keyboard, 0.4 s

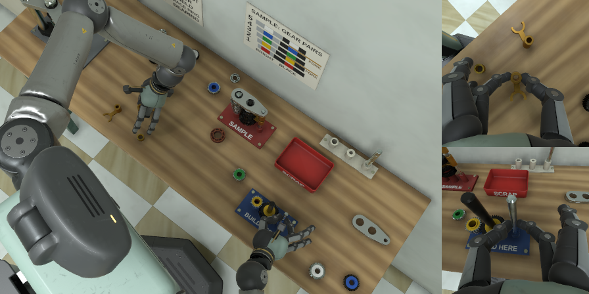R 173 1355 267, 42 58 70, 87 -3 -49, 4, tips 0 -13 144, 23 78 145, 0 8 146, -23 87 141. L -246 1394 630, -47 88 -5, -11 0 99, 14, tips 0 18 145, 23 -77 145, 0 -14 147, -23 -79 144. Base. Camera 1448, 0 94 34, 100 0 0

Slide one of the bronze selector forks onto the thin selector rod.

R> f1 z2 thumb 0 -16 7 index 0 1 -1 middle 0 23 12 L> d26 r34 s22 q16 x13
